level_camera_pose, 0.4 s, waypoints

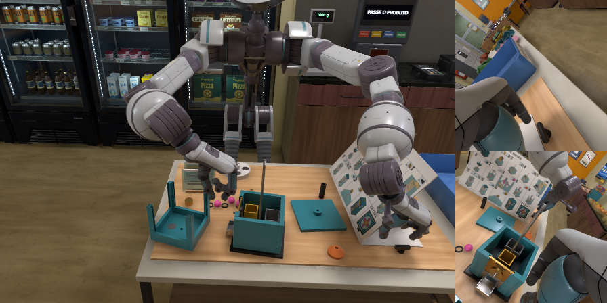R -18 557 728, 0 100 0, 99 0 -12, 4, tips 22 41 153, 24 75 155, 9 55 93. L 507 683 711, 2 97 26, -100 1 5, 40, tips 21 -16 153, 21 -99 155, 8 -55 93. Base. Camera 764, 1 50 87, 100 -1 0
R495639432500600500599500488004t500500500i500500500m500500500 L627671428502597526400501505040t500500500i500500500m500500500 B500500500

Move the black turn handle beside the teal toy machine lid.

Rt500499500i500501500 L629671429501596527400500501040m500501500
